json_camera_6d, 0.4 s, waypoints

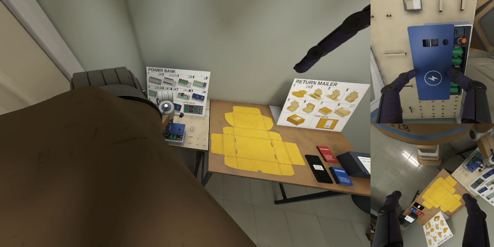R 202 -33 130, 0 61 80, -50 -69 53, 126, tips 0 -74 146, 0 74 147. L -93 19 778, 0 60 80, -15 79 -60, 63, tips 0 39 146, 0 -40 146. Base. Head 60 52. Camera 683, 0 -61 -79
{"right": {"position": [0.202, -0.033, 0.130], "rotation": [-0.866, 0.398, -0.303, -0.500, -0.689, 0.525], "gripper": 0.126, "thumb": [0.000, -0.074, 0.146], "index": [0.000, 0.074, 0.147]}, "left": {"position": [-0.093, 0.019, 0.778], "rotation": [0.989, 0.121, -0.091, -0.151, 0.787, -0.598], "gripper": 0.063, "thumb": [0.000, 0.039, 0.146], "index": [0.000, -0.040, 0.146]}, "base": [0.000, 0.000, 0.000], "head": [1.047, 0.916]}

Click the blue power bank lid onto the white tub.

{"right": {"position": [0.202, -0.032, 0.130], "rotation": [-0.866, 0.398, -0.303, -0.500, -0.688, 0.526], "gripper": 0.126, "thumb": [0.000, -0.074, 0.146], "index": [0.000, 0.074, 0.147]}, "left": {"position": [-0.098, 0.039, 0.762], "rotation": [0.989, 0.121, -0.091, -0.151, 0.787, -0.598], "gripper": 0.048, "thumb": [0.000, 0.028, 0.144], "index": [0.000, -0.023, 0.144]}, "base": [0.000, 0.000, 0.000], "head": [1.047, 0.916]}
